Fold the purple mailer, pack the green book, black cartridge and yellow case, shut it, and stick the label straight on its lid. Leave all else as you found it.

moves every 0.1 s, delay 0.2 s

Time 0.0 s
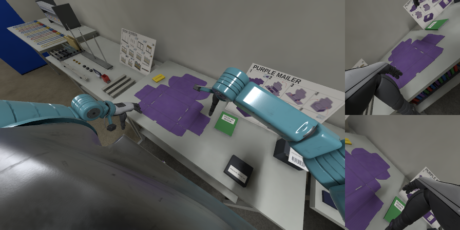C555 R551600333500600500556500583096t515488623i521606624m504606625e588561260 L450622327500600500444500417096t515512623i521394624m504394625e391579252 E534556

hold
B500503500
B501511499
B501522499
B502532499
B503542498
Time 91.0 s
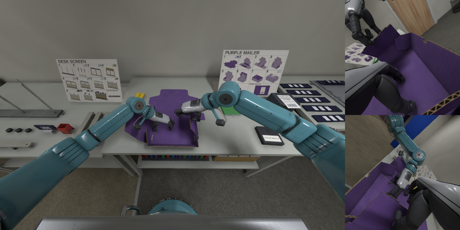C550 R519606337495599516404491525028t517517607i516577608m506544574e602571285 L489635338501600500401501485060t516491624i521418625m504416625e420588283 E500550

R517495547500501499500t500499499
R523501549t500499500
R525504547500501499500
R527513539
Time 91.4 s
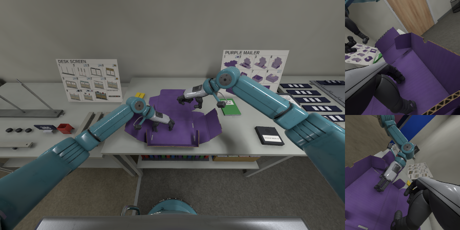C550 R525602355496599515404492526029t516517607i516577608m506544574e596566291 L489635338501600500401501485060t516491624i521418625m504416625e420588283 E500550

R530524530
R532534518
R532541509
R531545505
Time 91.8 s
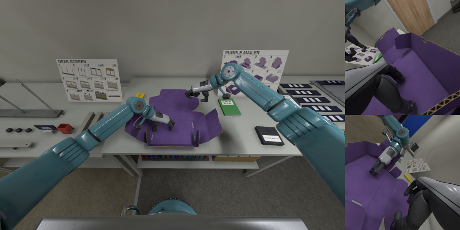C550 R536610367496599515404492526029t516516607i516577608m506544574e592567293 L489635338501600500401501485060t516491624i521418625m504416625e420588283 E500550

R527546504
R517549503e491512498
R508550502
R501539502
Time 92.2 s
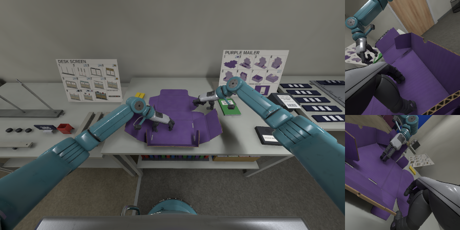C550 R547629368496599515404492526029t516516607i516577608m506544574e590573291 L489635338501600500401501485060t516491624i521418625m504416625e420588283 E500550

R498524501
R496511502
R494505502
R493501502
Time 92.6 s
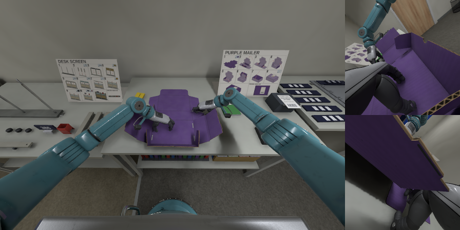C550 R547640368497599515404493526029t516516607i516577608m506544574e584576291 L489635338501600500401501485060t516491624i521418625m504416625e420588283 E500550

R493501501t500501500
hold
hold
Rt501502499
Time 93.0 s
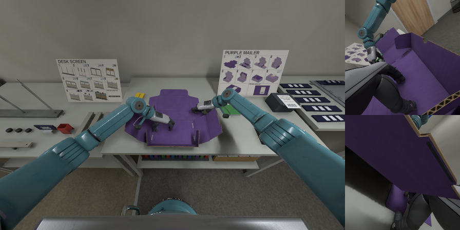C550 R545640368497599516404493526030t515515607i516577608m506544574e584576291 L489635338501600500401501485060t516492624i521418625m504416625e420588283 E500550

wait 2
R496493501500500502500t501503499
R495485501500500503500
R493480501501500504500t502503498
R490480502501500504500
R487481501500499504500t502503498
